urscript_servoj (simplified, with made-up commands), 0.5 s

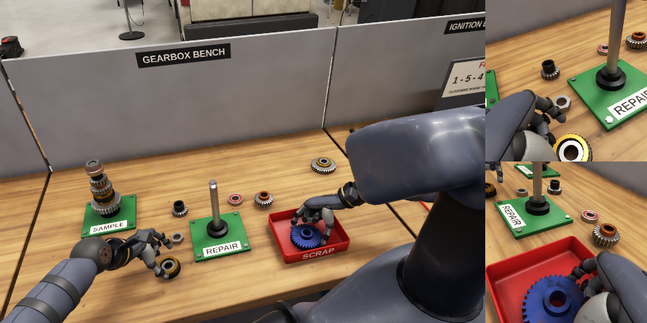R joints 49 61 -68 118 74 -41 30, 440 -119 861, -23 41 -88, 86 50 0, 53, tips 16 1 124, 14 94 125, 6 45 62, -10 43 56, -22 42 51. L joints 52 77 -67 111 95 -37 16, 482 259 887, -14 -45 -88, -96 29 0, 49, tips 15 -3 124, 15 -90 125, 7 -43 75, -10 -40 66, -22 -40 60. Torso joints 665. Camera -64 255 1572, 75 -28 -61, -37 -93 -2
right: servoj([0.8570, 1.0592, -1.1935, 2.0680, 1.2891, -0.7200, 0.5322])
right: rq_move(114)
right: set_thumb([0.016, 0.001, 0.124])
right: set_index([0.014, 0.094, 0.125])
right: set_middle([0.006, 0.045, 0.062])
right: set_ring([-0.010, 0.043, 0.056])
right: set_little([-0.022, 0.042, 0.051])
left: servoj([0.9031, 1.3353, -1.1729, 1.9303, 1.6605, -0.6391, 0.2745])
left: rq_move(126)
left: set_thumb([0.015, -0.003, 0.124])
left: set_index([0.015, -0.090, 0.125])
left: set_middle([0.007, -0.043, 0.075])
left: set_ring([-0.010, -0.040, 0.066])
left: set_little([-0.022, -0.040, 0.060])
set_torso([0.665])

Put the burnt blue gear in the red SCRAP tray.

right: servoj([0.8546, 1.0566, -1.1968, 2.0642, 1.2855, -0.7222, 0.5331])
right: rq_move(71)
right: set_thumb([0.016, -0.013, 0.122])
right: set_index([0.015, 0.105, 0.123])
right: set_middle([0.006, 0.044, 0.067])
right: set_ring([-0.010, 0.043, 0.059])
right: set_little([-0.022, 0.040, 0.055])
left: servoj([0.9038, 1.3349, -1.1725, 1.9301, 1.6605, -0.6401, 0.2749])
left: rq_move(125)
left: set_thumb([0.014, -0.003, 0.124])
left: set_index([0.015, -0.091, 0.125])
left: set_little([-0.021, -0.039, 0.059])
